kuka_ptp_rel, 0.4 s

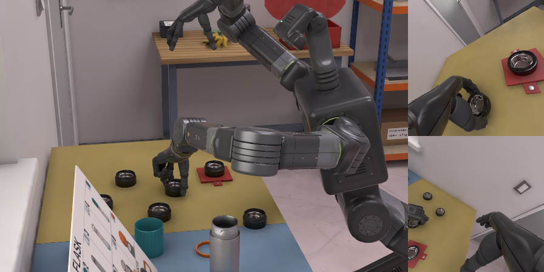R joints 140 34 -63 98 -88 115 -116, 447 -140 346, 0 0 -100, 100 0 0, 96, tips 15 -12 123, 21 106 124, 4 106 125, -13 107 122, -28 104 102. L joints 129 45 -114 116 92 -41 17, 496 82 20, 0 0 -100, -57 82 0, 55, tips 15 -10 125, 24 -80 126, 6 -80 126, -10 -40 66, -21 -39 59. Torso joints 125. Base. Camera 425 1617 794, 0 -93 -38, -100 1 0

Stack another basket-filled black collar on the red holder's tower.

L: PTP_REL {A1 1.25, A2 -0.08, A3 1.11, A4 0.36, A5 1.45, A6 -1.39, A7 0.24}
L: GRIP(36.4)
L: SET_thumb({thumb_x 2.1, thumb_y -29.2, thumb_z -8.1})
L: SET_index({index_x -1.0, index_y 15.3, index_z -3.2})
L: SET_middle({middle_x -0.1, middle_y 14.5, middle_z -4.9})
L: SET_ring({ring_x 0.2, ring_y 0.2, ring_z -4.5})
L: SET_little({little_x 0.5, little_y 0.0, little_z -3.5})
